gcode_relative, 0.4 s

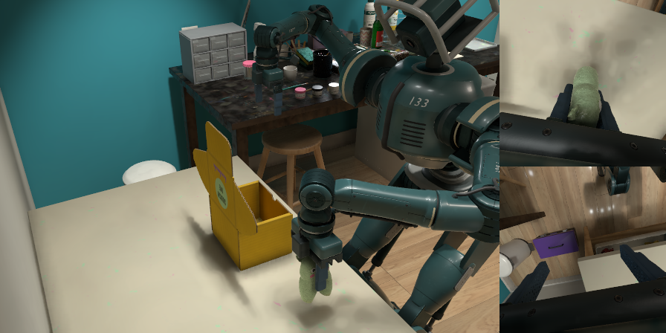R 296 -378 169, 0 0 -100, 0 100 0, 110. L 536 259 82, -1 1 -100, 1 100 1, 30. Base. Camera 980 909 794, -37 -78 -50, -89 45 -3

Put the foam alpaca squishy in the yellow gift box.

T2 G91 G1 X3.7 Y-35.1 Z81.9 A-0.1 B-0.1 C0.4 S26.3
